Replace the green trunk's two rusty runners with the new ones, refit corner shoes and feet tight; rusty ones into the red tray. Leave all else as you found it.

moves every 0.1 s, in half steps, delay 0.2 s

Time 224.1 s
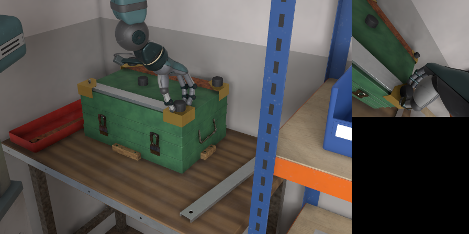C527 R502610477520597484566499575038t515520624i521573626m504573625e463471455

hold
R500500500t500505500i500494500m500495500
hold
Rt500505500i500494500m500495500
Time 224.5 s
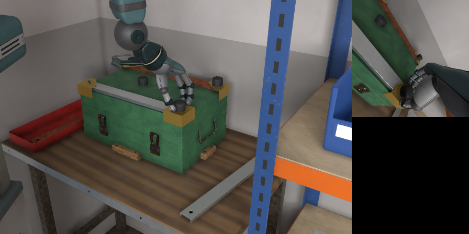C527 R502610477523596482562500578037t515521624i521573626m504573625e463471455

Rt500504500i500494500m500495500
Rt500499500i500494500m500495500
Ri500499499m500495500
Rt500506499i500495499m500499500
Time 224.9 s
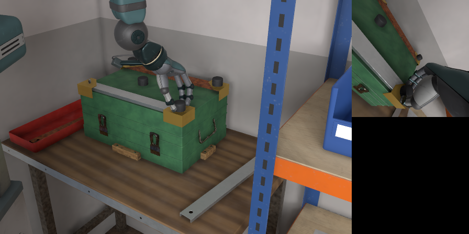C527 R502610477523596482562500578027t515525625i521567626m504566625e463471455

Rt501517496i499489497m500497498
Rt502526492i499483495m500494497
Rt503527491i499482493m500492496
R500500500502502501500i499481493
R501498498506510505500m500492497
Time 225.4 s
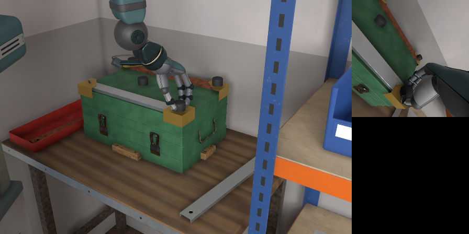C527 R502610477523596482562500578023t515526624i521564626m504565625e463471455

R503498497512520507500i499483494
R503498497516524509500
R504498495518526510500
R504498495518528510500
